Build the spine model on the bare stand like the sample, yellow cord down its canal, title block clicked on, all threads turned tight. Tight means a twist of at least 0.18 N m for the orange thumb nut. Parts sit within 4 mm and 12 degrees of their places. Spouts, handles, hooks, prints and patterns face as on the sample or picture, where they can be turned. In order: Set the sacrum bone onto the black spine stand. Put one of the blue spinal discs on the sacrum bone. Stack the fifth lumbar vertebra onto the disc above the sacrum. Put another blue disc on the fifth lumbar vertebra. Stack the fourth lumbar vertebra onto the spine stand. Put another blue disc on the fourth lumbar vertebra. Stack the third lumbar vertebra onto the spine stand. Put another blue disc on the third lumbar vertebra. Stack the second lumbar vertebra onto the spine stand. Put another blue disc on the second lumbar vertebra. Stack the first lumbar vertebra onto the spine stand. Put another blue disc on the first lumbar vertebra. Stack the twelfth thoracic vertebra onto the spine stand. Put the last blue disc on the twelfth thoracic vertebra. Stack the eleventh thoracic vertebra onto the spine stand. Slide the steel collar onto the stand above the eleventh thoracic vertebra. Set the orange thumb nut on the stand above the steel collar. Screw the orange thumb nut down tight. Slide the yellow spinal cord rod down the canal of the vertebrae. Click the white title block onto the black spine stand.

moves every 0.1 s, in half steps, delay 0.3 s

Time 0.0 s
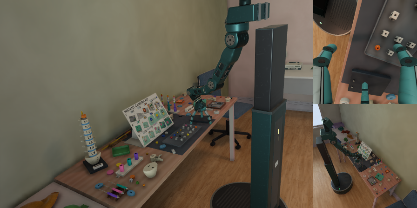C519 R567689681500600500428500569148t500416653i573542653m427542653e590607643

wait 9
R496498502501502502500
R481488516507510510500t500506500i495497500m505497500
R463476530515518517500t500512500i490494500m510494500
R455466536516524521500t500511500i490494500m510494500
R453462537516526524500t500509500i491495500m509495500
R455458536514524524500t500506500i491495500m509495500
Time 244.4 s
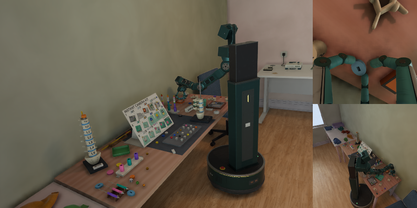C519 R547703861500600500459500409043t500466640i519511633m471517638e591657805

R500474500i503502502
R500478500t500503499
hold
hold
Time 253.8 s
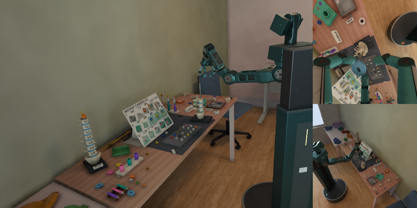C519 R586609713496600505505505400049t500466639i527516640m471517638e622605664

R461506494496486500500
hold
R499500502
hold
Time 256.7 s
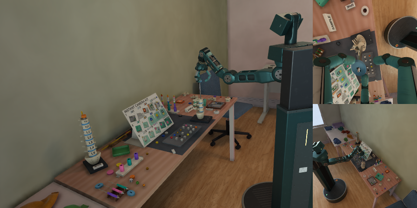C519 R577620712497600496523497403049t500466639i527516640m471517638e621604663

R497502501
R500502500
R503502499
R503504499
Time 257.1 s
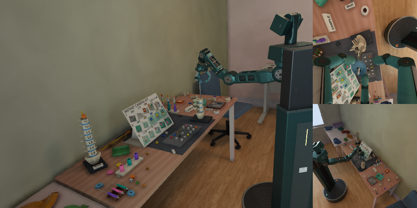C519 R578621712497600496523497403049t500466639i527516640m471517638e621605663

R500504500
hold
R500502500
hold
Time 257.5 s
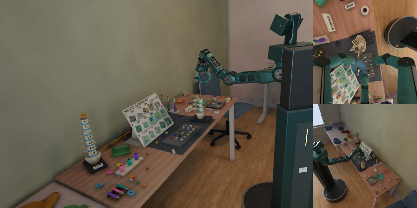C519 R578621712496600496523497403049t500466639i527516640m471517638e621606663

R500500500
R500502500501500503500
R500512500503500508500
R502522501506500518500
R502528501508500523500
R503530499507502525500
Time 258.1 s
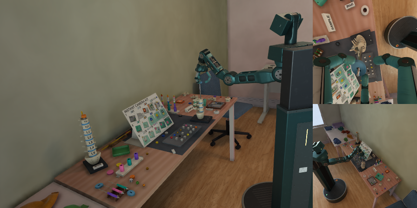C519 R578622712496600497523498403049t500466639i527516640m471517638e621607663

R501530498507502525500
R500528500508502527500
R500528500508500527500
R500530500506500527500
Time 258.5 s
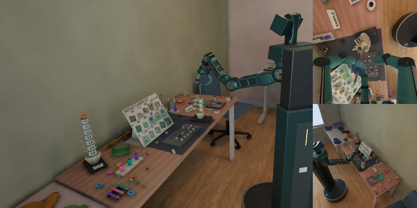C519 R578627712482598501522506403049t500466639i527516640m471517638e625619662

R500530500507502525500
R500532500507502525500
R500550500
R500568500501500507500
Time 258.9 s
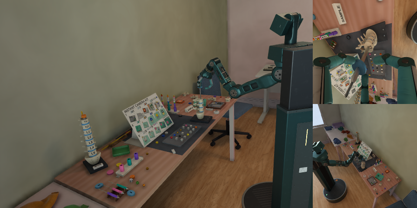C519 R577633712463593507520515403049t500466639i527516640m471517638e632632660

R502574501
R502568501
R500556500
R500542500
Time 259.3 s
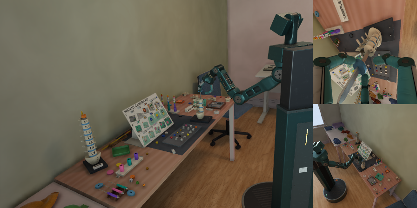C519 R577643712453588510517520404048t500467639i527516640m472516638e638644656

R500526500
R502518501
R502510501
hold
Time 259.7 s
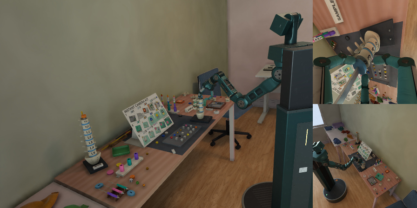C519 R577654712452587510517520404048t500467639i527516640m472516638e642650652

hold
Rt500502500i501500501m503498499
R500502500t500500501i499500500m501500500
R500500500t500499501i501500501m499500501
R500500500t500498502i501501503m498501503
